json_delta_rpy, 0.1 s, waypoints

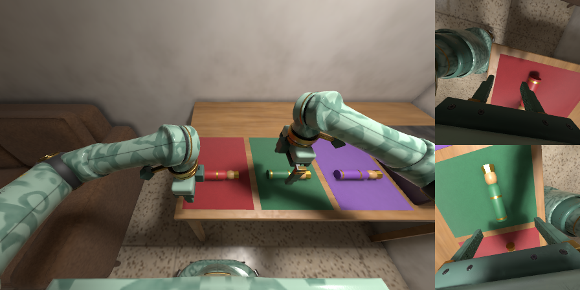R 421 -214 129, 0 -1 -100, -100 1 0, 110. L 352 79 103, 1 0 -100, 100 0 1, 56. Base. Head 0 50. Camera 168 0 528, 64 0 -77, 0 -100 0

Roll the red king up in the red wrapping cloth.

{"right": {"position": {"x": -5.0, "y": 10.0, "z": 0.0}}, "left": {"position": {"x": -0.1, "y": 0.1, "z": 0.0}, "rotation": {"roll": -0.2, "pitch": -0.1, "yaw": 0.1}}, "base": {"forward": -0.1, "left": -0.1, "turn_left": 0.0}, "head": {"pan": -0.1, "tilt": 0.0}}
